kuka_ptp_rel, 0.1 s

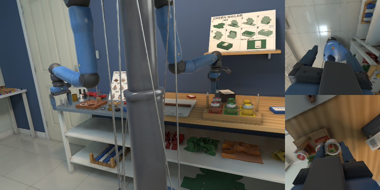R joints 82 6 95 0 -101 -117, 136 -603 937, 0 0 -100, 58 -82 0, 52. L joints 31 -7 111 0 -104 0, 345 375 946, 0 0 -100, 52 -86 0, 94. Torso joints 830. Base. Camera -925 284 1284, 91 -31 -26, -34 -94 -7

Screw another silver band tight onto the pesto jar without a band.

R: PTP_REL {A1 2.76, A2 0.72, A3 -1.23, A4 -0.16, A5 0.50, A6 -8.00}
R: GRIP(41.8)
L: PTP_REL {A1 -0.01, A2 -0.05, A3 0.08, A4 0.00, A5 -0.01, A6 0.01}
